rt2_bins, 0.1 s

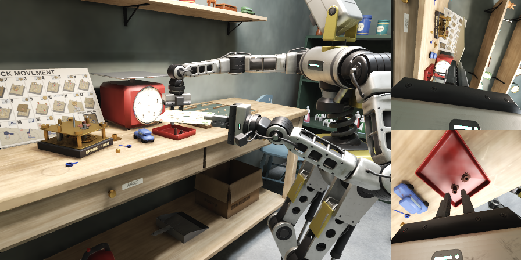R 590 -197 67, 0 0 -100, -93 -37 0, 24. L 486 171 168, 86 -50 0, 0 0 100, 1. Base. Camera 560 999 370, -4 -96 -27, -100 4 3

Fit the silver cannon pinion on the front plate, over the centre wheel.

0 120 117 134 128 128 128 199 128 128 128 128 128 128 255 128 128 128
